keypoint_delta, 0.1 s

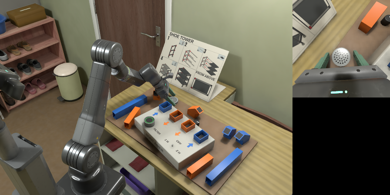R 109 928 1137, 58 81 -5, -9 0 -100, 78. Base. Camera 956, -3 62 78, 100 5 0

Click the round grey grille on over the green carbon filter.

R500500500496500460503500540
